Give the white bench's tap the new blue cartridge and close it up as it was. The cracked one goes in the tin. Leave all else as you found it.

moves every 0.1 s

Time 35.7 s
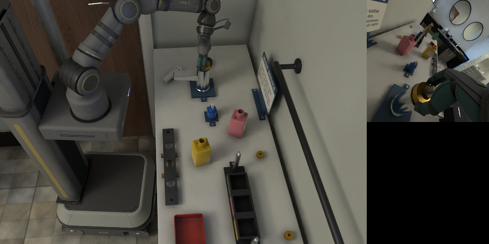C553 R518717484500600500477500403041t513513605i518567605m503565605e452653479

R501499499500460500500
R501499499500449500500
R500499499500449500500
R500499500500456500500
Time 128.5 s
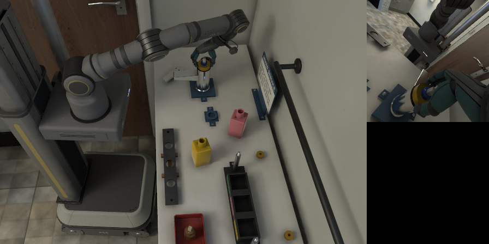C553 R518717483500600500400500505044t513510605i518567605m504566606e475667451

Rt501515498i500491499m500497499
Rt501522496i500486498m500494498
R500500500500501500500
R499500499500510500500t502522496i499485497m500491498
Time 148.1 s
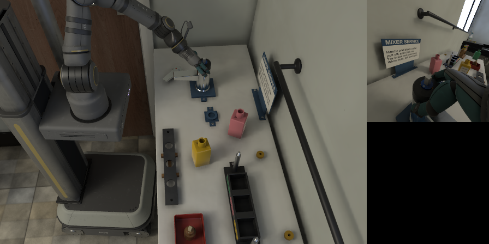C553 R518721483551583521539500408053t518507604i519573605m503572604e421638479

R503486500493500517500t497490499i500510500m500512500
R503484500492500519500t497491500i499510500m500511501
R503483500492500520500t497495501i499505500m500506501
R503484500492500520500t497499501i499499500m500499501
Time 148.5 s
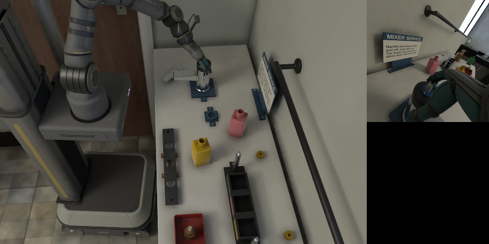C553 R518717483533593513538499408073t515498604i518583605m503583605e428636474

R503484500493500520500i500497500m500496500
R503485500493500520500i500497500m500497500
R503486500493500519500
R503488500494500516500
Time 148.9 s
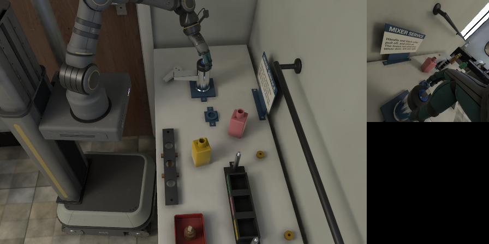C553 R519712483511599505538500408069t513498605i518580605m503580605e434638474

R502491500495500512500
R501494499497500507500
hold
hold
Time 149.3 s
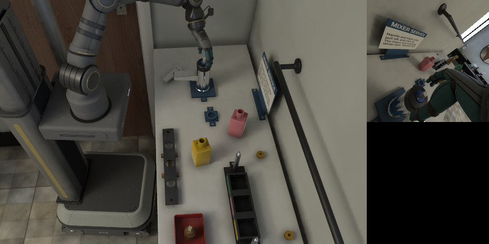C553 R519709484500600500538500408068t513498605i518580605m503580605e437640475

hold
Rt500502500i500497500m500497500
Rt500508500i500492500m500492500
Rt500511500i500488500m500488500
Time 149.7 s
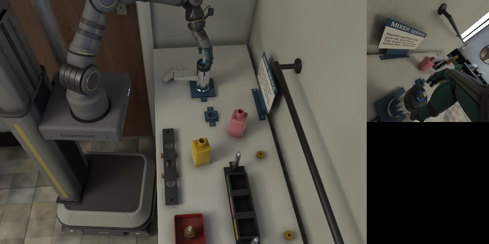C553 R519709484500600500538500408063t513501605i518576605m503577605e438640476

Rt500511500i500488500m500488500
Rt500511500i500489500m500489500
Rt500509500i500495500m500495500
Rt500503500i500497500m500496500
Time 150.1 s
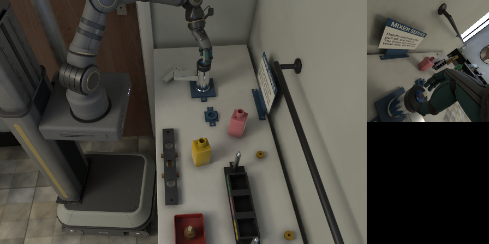C553 R519709484500600500538500408037t513514605i518563605m504563605e437640476

Rt500503500
Rt500508499i500493499m500496499
Rt500501500i500499500m500499500
Rt499500500
